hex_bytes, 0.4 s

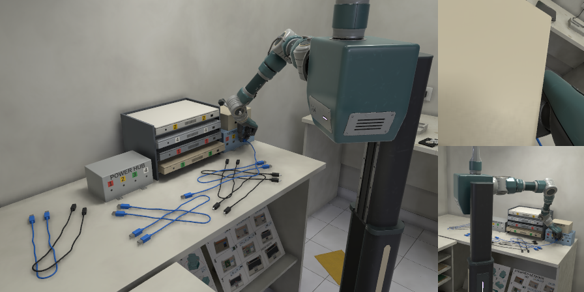R 105 591 1520, -14 98 14, 71 0 71, 9, tips 14 36 124, 22 59 125, 7 59 125, -10 43 56, -22 42 51. Base. Camera 639, 0 38 92, 100 1 0

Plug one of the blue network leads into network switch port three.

89B7A48118268267F4FFF80B8397C87FB7DF7E67FD7DB7DF8017FE7F08098017EF7FC8027F7
